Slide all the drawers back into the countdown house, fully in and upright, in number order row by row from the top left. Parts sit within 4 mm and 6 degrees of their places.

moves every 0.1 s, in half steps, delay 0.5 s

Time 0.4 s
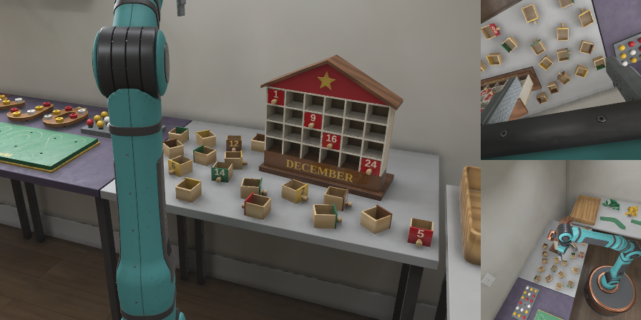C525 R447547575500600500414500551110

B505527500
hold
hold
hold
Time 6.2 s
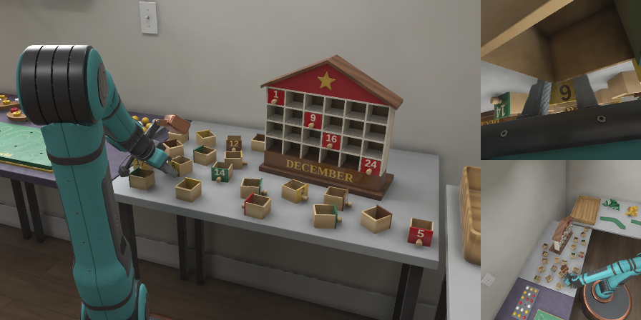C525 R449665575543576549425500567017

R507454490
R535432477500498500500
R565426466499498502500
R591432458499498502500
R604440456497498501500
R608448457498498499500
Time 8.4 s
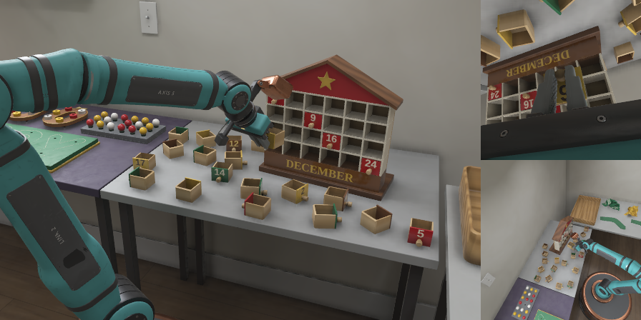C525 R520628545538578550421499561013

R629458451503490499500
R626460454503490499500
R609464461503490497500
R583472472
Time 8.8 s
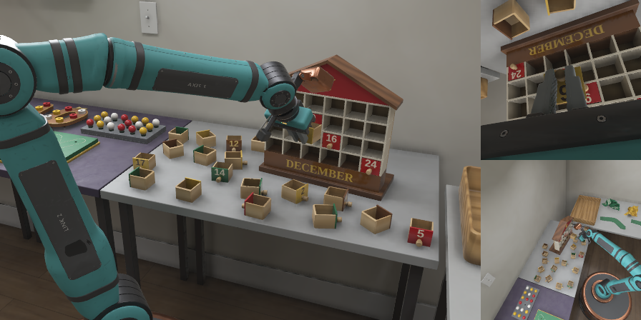C525 R544620536536577552418500557013

R550480482501496498500
hold
hold
hold
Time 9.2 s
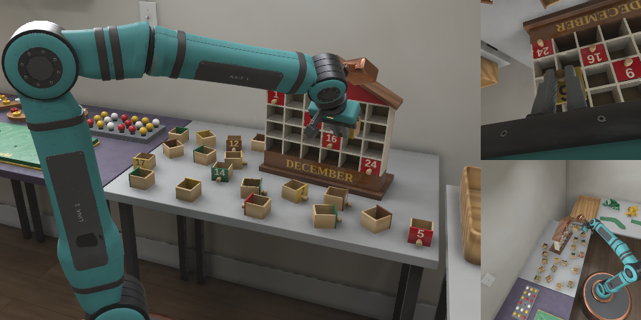C525 R568612527533576556414499551013

hold
R498498499
R502498513
R511498537500498500500
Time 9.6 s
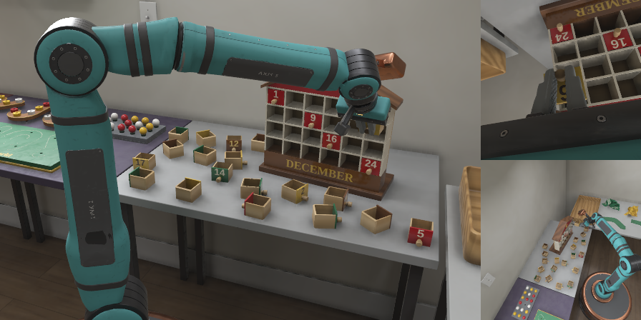C525 R580609523531576557412500548013

R518498554
R524498556
R524496550
R521498545
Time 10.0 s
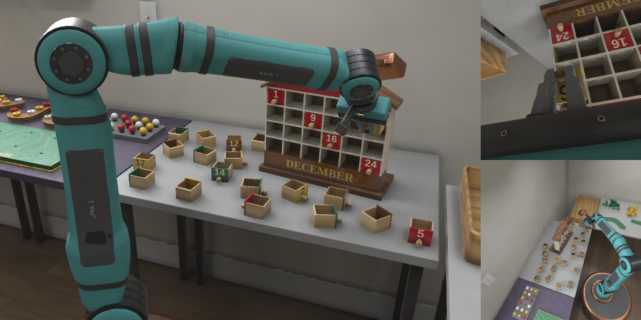C525 R580609523532576557413500548013

R520500544
R521502540
R518500537
R514498530
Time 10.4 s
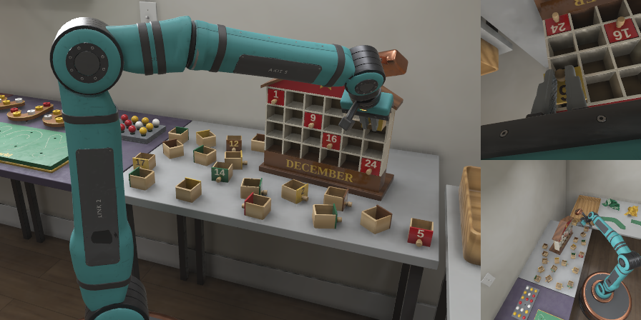C525 R584609532531576557412500548013

R508496521
R506496514
R503498509
hold
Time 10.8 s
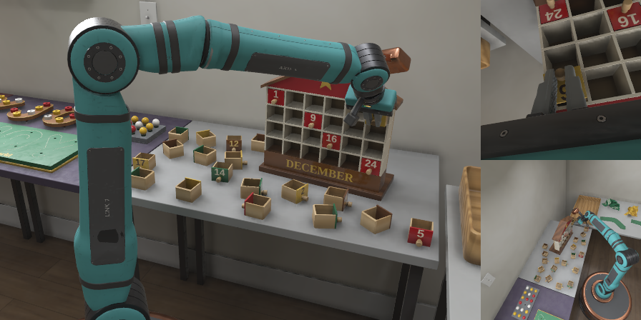C525 R588609541531576557412500548012

R499500504501500498518
R499500502
hold
R498496499500500500500
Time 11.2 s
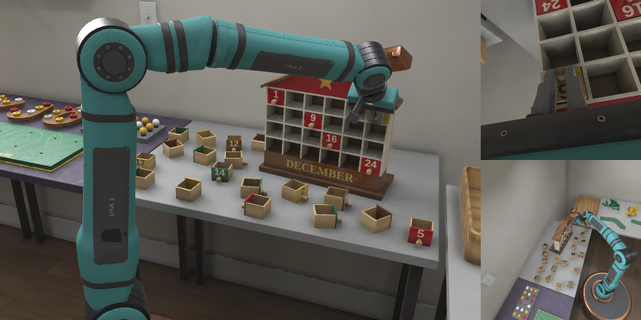C525 R590609544531576558412500548012

hold
hold
hold
hold
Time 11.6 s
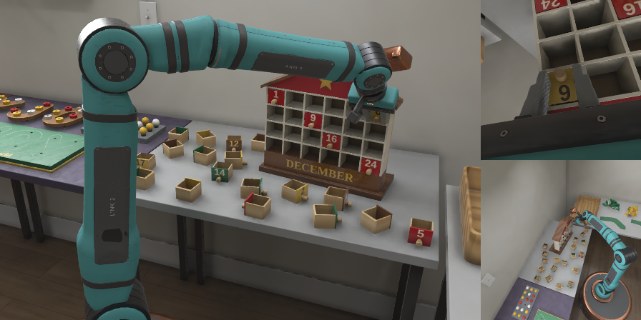C525 R590610544531575558412500548030

hold
hold
R496496501
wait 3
R488496479
R480496458
R480504431500498500500
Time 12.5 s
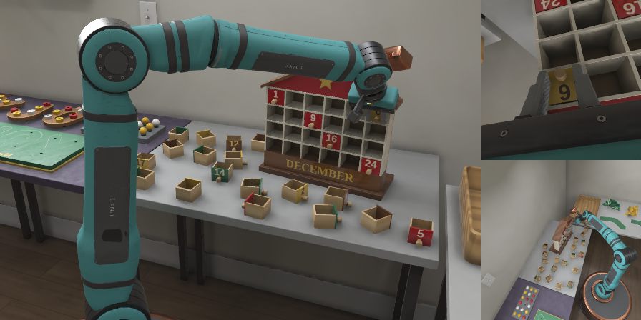C525 R590609545531576558412500548030

R488520412
R509546400500496500500
R525564395500494500500
R536576394498492499500
R539580393497492501500
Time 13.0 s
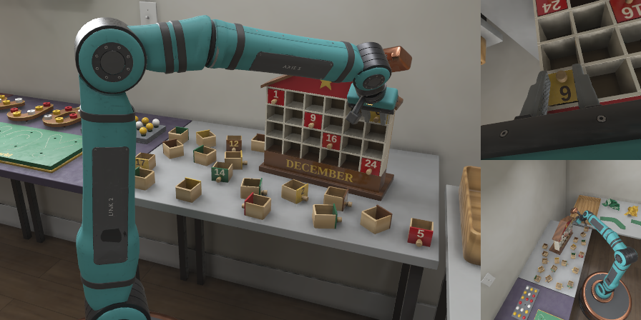C525 R589609541531575558412500548030

R538578395498492499500
R538578395500492500500
R540578395500492500500
R540578395500492500500
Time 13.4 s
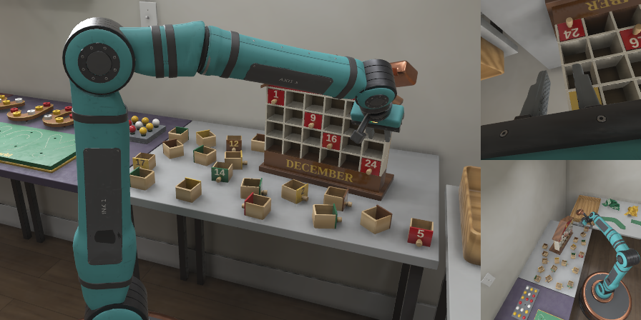C525 R590618522529575559411500545030

R538576401500492500500
R534570408498494499500
R526556426498496499500
R519538447
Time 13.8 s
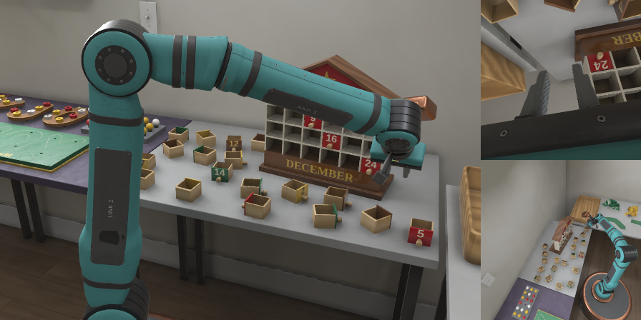C525 R598633503526575560408500540030

R509518473500498500500
R502504488
hold
hold
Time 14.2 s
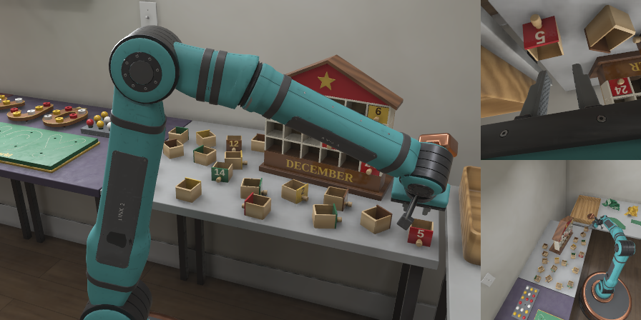C525 R604645487523575562407500536030

hold
R499516508
R500534515
R500552521500502500500
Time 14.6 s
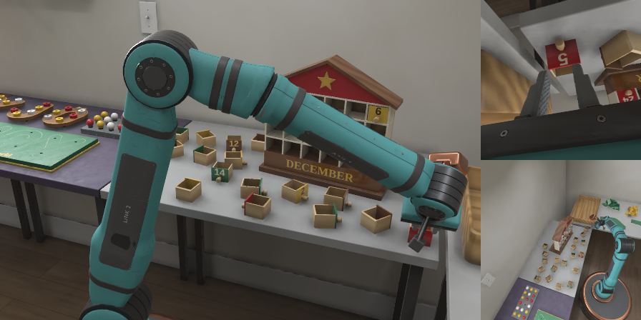C525 R607651480523575562406500534030

R498554518
R499546516
R500536513
R501526509
R501516504
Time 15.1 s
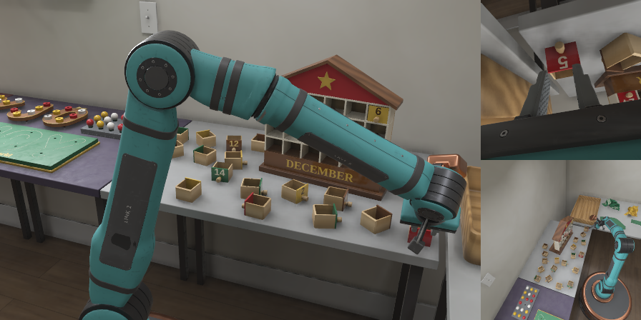C525 R607654481523575562406500534030

hold
hold
hold
R498496499500500500479
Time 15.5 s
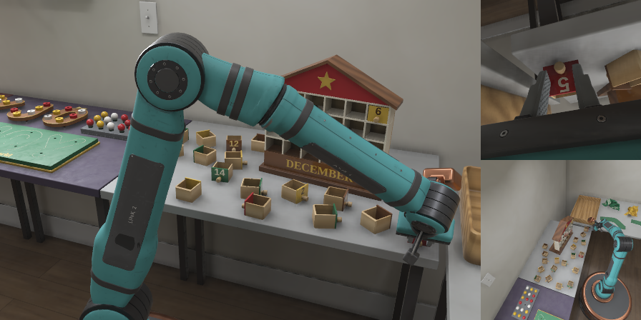C525 R608664485523575562406500535030

hold
hold
hold
hold
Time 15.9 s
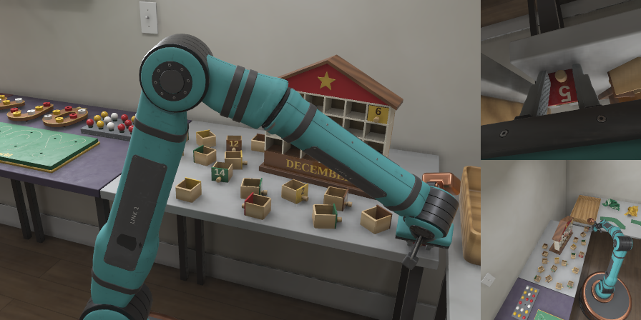C525 R608665485523575562406500535030

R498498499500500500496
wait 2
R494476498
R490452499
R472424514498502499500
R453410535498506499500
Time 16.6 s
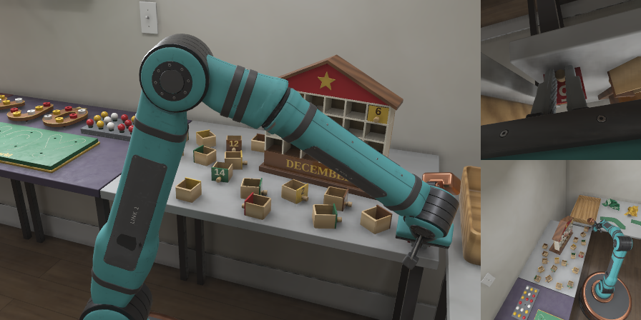C525 R608665485523575562406500535013

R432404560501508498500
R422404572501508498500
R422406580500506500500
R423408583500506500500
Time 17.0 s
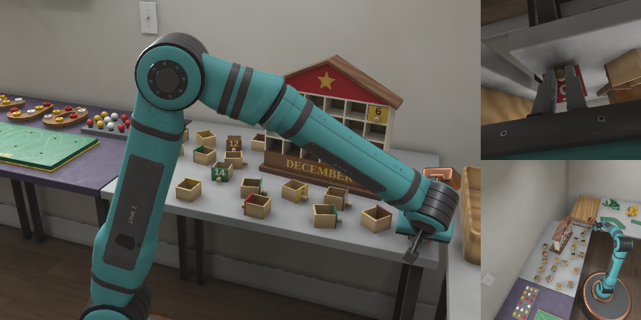C525 R606659485523576561407500536013

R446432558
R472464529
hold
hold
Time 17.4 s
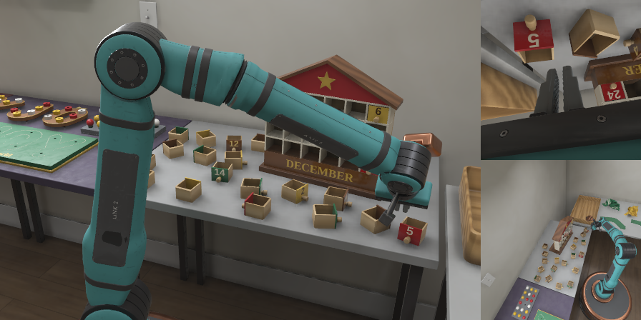C525 R596644496526576560408500540008

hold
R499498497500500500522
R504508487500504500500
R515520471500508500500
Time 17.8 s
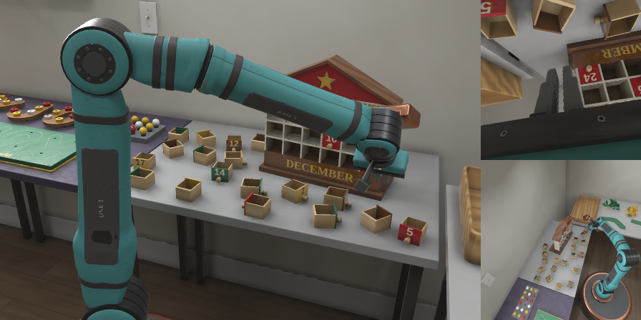C525 R587633505528576559409500542008

R530540446500514500500
R542554427500518500500
R547562418500520500500
R545560420501520498500
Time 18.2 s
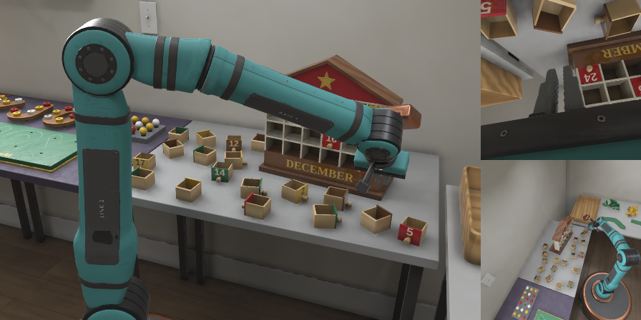C525 R587634505527576559409500542020

R535548438501516498500
R523532455500512500500
R512516476
hold
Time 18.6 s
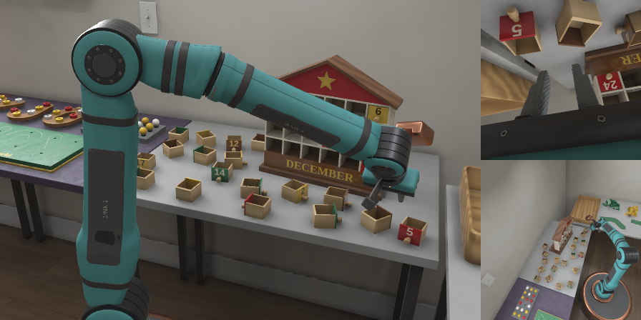C525 R595643493533576556414500551030

hold
hold
R499516504
R500536506
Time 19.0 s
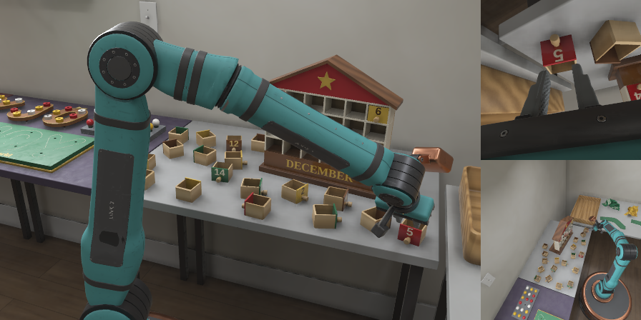C525 R600650484538575554418499558030

R503552511
R502554513
R502548513
R503538509
R503526505
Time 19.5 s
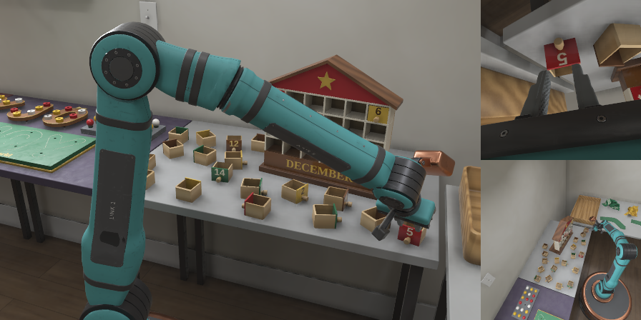C525 R600654484538576554419500558030

R501514503
R499504502
hold
R498498499
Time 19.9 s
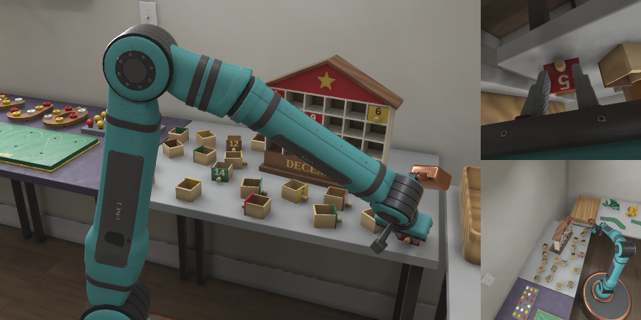C525 R601662487538576554419500558030

R498498499501500498480
hold
hold
hold
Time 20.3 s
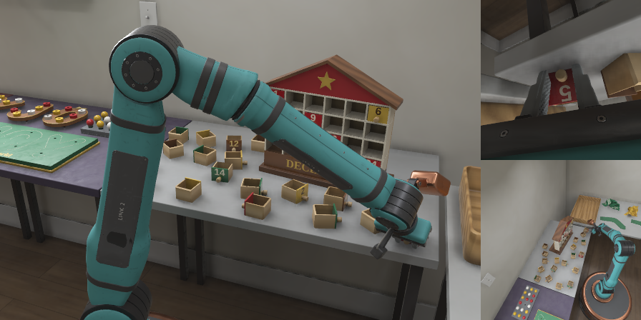C525 R602665487538576554419500558030

hold
R498496499500500500497
R498496499500500500497
R498496499500498500505
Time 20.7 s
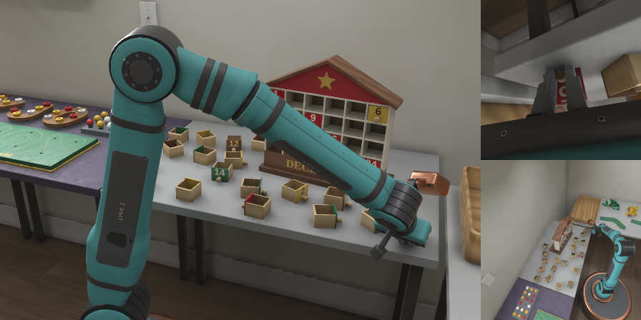C525 R602665487538575554419500558013

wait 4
R495478496
R490454499
R477426514
R462410534500498500500
R446402556500496500500
R438402570500494500500
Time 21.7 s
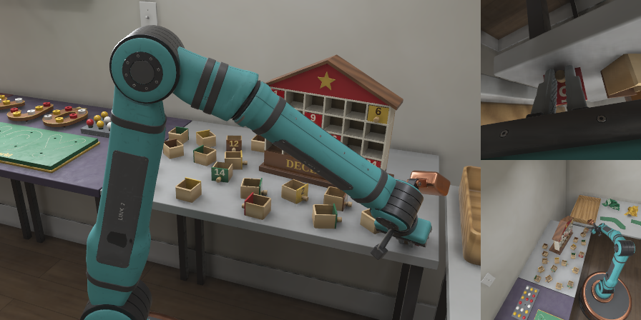C525 R602665487538575554418500557012

R433404579500494500500
R432404581500492500500
R433404584503492499500
R433406584503492499500
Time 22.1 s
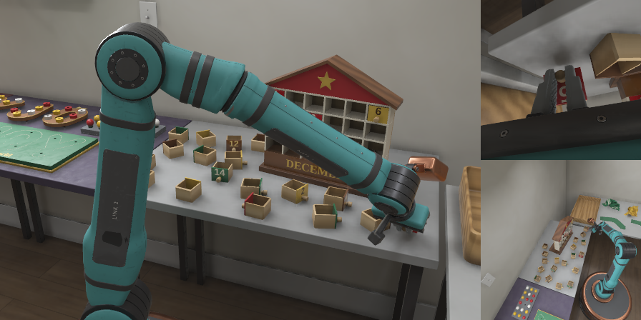C525 R599655490537575554418500557012

R433408584502494501500
R433410584500494500500
R437414585502494501500
R445424581502494501500
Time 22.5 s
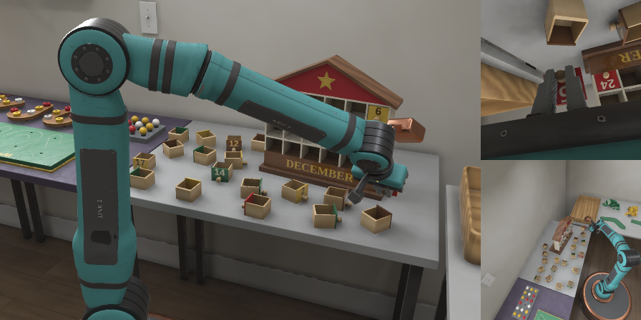C525 R587638503536576555416500554012

R460440567502494501500
R472460550
R485478527
R493488510
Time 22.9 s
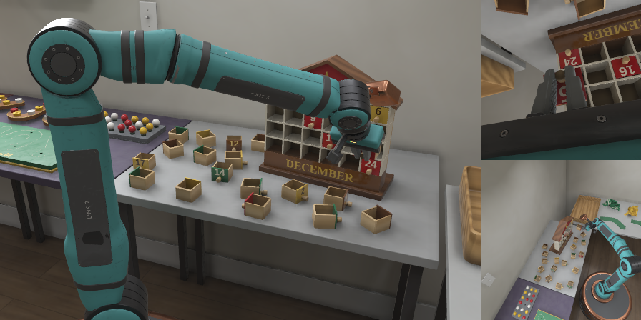C525 R574619521533576556414500550012

hold
hold
hold
hold
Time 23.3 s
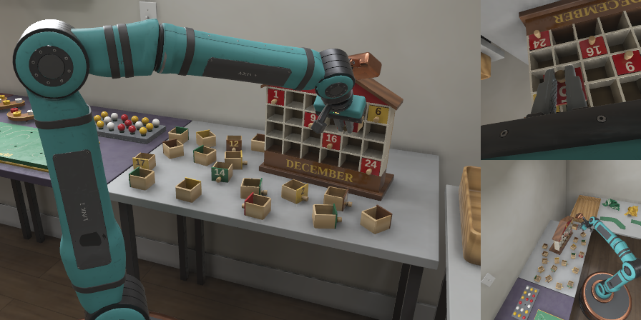C525 R567609533531576558412500548012

R498498499
hold
R498500499
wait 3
R506496514
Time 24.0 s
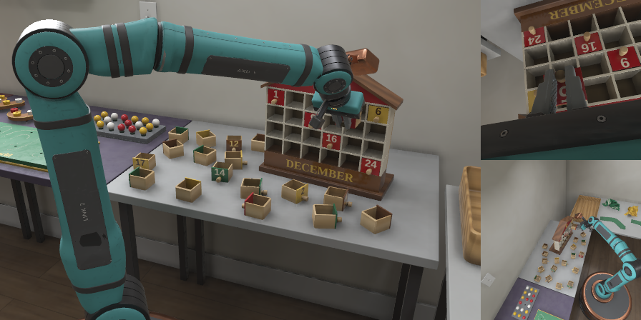C525 R567609533531575558412500548012

R516496530
R522498543
R523498545
R522498543501500498500
R520500542
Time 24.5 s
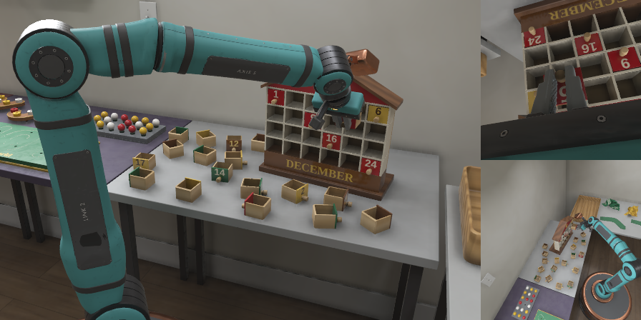C525 R567609533531575558412500548012

R518502542
R519500540
R517498533
R513498525
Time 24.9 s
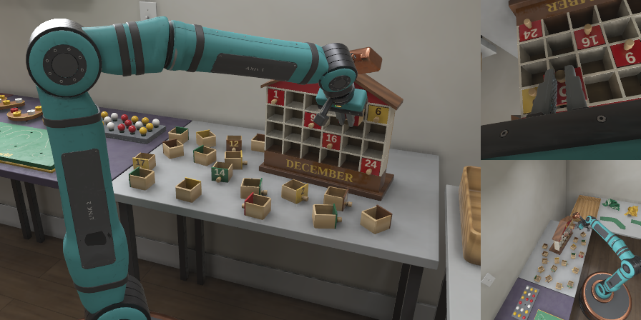C525 R571609541531576558412500548012

R507496517
R503496511
R499496508
R501498504500500500517
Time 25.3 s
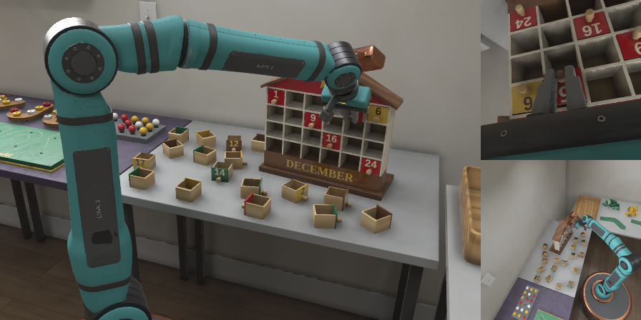C525 R575610548531576558412500548012

hold
hold
R497498501
hold
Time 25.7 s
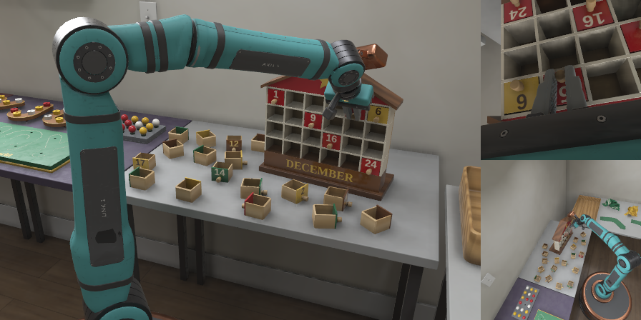C525 R577610552531575558412500548013

hold
hold
R487494483
R472490464
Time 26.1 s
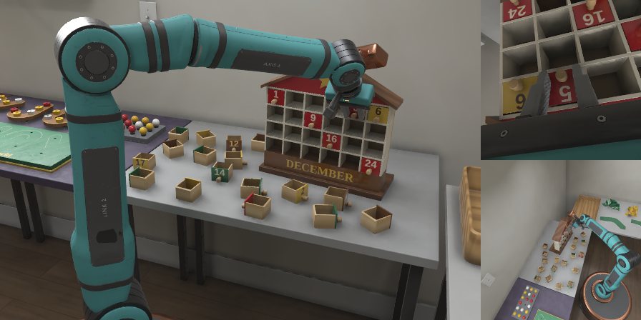C525 R577610552531576558412500548029

R441482448503498499500
R414476447503496499500
R387490466501492498500
R373510491500492500500
R370538513500490500500
R373556522499492502500
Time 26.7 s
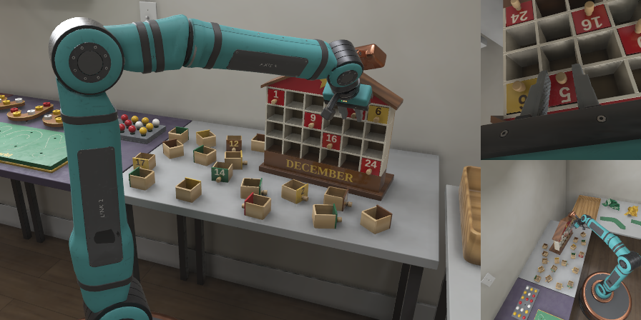C525 R573609547531575558412500547029

R376568527497492501500
R378570528497492501500
R378570526499490502500
R378570526499490502500
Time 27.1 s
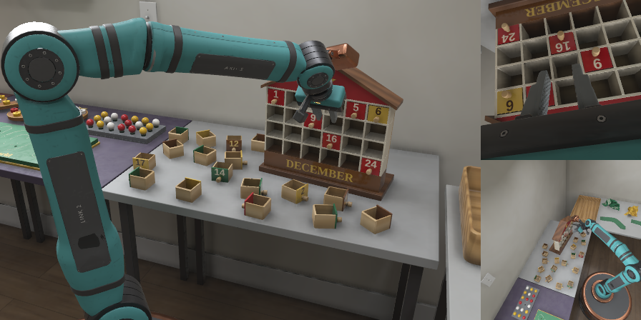C525 R555609543530575560410500544029

R378570526499490502500
R378572526500490500500
R381572525500490500500
R381572525500490500500
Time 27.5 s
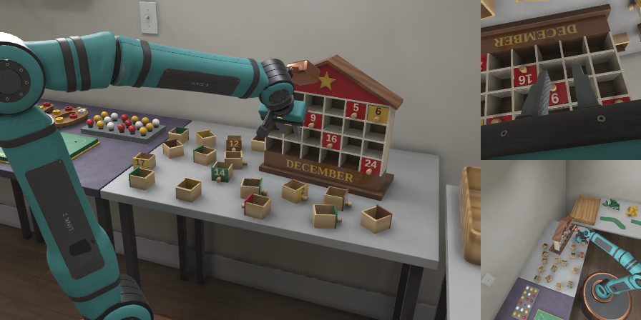C525 R530623549526575560408501539029

R385570524499490502500
R392564522501490503500
R415550517501492503500
R439534512502494501500
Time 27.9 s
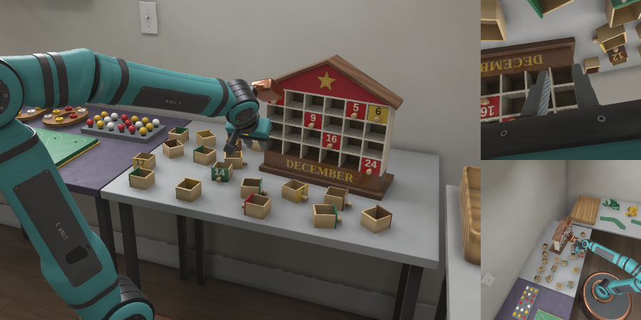C525 R507636554522576562406501533029

R468518507
R487506502
hold
hold
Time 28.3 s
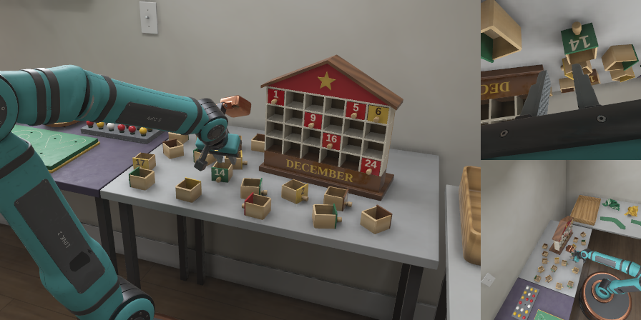C525 R488649558519576563404500528029

hold
hold
hold
R501498498
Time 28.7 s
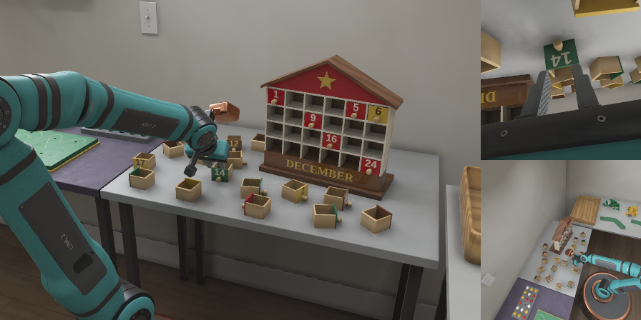C525 R484651559518575563404500526029

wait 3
R501516504
R501534509500498500500
R502552513
R503554516
R504548514
R503540511
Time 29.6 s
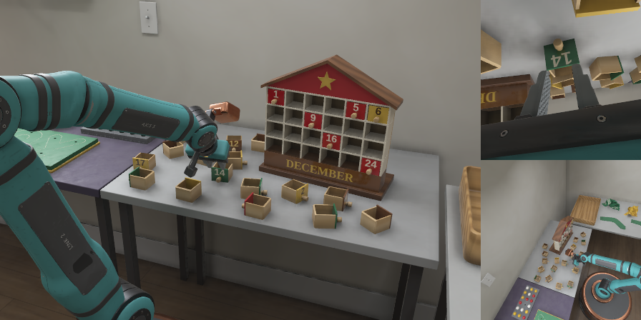C525 R484651559518575563404500526029

R500526506
R501514504
R500506500
hold
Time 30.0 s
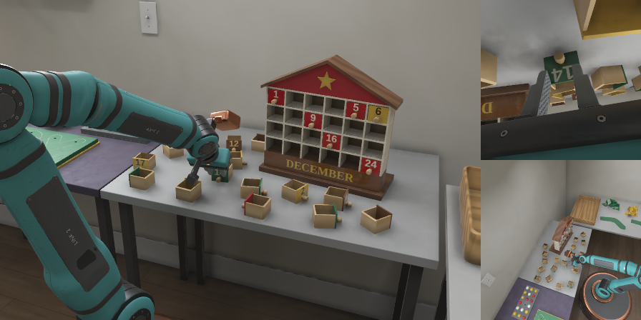C525 R485659562517575563403500525029

hold
hold
R498498499500498500480
hold
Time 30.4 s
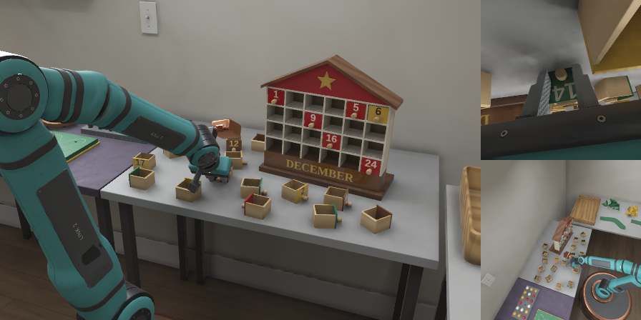C525 R485665564517575563403500526029

hold
hold
hold
R501498498500500500497
R501498498500500500497
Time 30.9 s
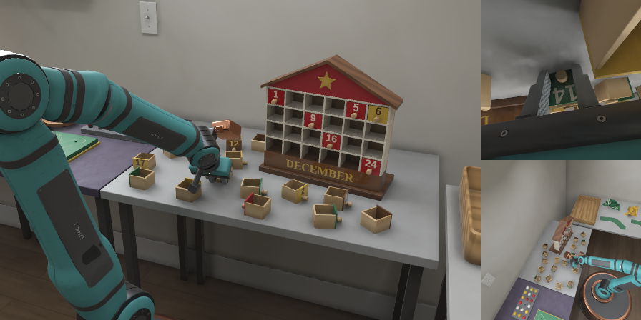C525 R485666563517575563403500525028

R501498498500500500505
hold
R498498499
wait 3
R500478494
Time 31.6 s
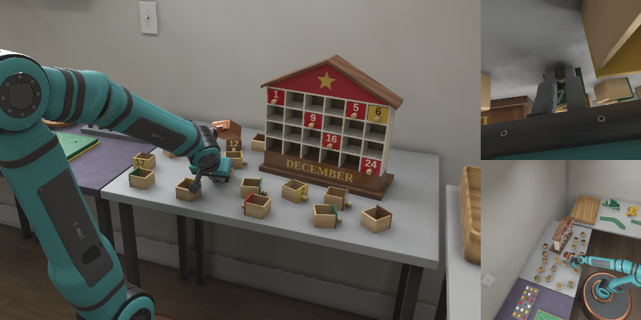C525 R485666564516576563403500525012

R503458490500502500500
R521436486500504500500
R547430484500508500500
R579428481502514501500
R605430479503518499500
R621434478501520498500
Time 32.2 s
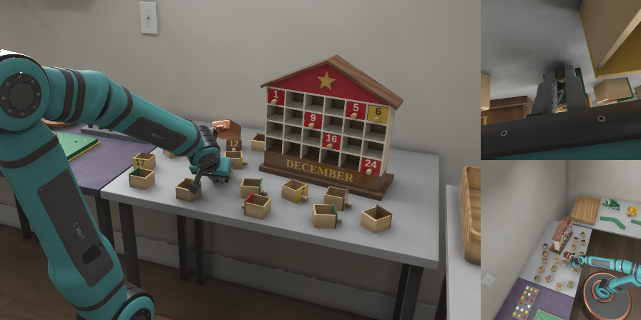C525 R485664563516576563403500525012

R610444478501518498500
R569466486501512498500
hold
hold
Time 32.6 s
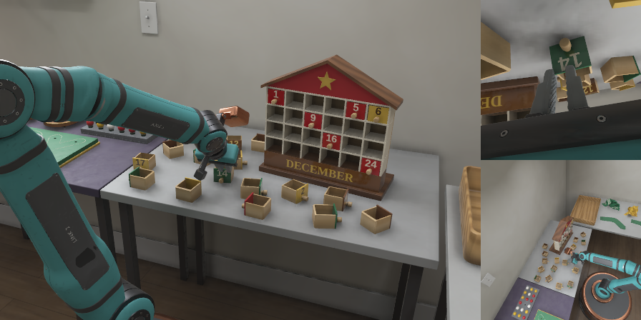C525 R493653561519576563404500529008

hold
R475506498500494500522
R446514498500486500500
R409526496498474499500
